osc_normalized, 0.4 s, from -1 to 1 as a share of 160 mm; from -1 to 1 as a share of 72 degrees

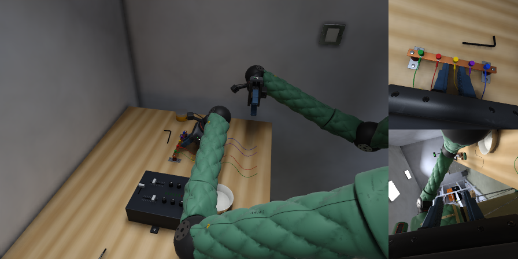R 696 16 234, -69 71 -14, 10 -10 -99, 41. L 888 204 34, 52 45 -72, 65 -76 0, 18. Camera 122 668 758, 67 -45 -59, -57 -82 -2

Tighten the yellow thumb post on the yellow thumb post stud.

[0.000, 0.000, 0.000, 0.000, 0.000, 0.000, 0.25, 0.008, 0.005, 0.095, 0.000, 0.000, 0.000, 0.66]
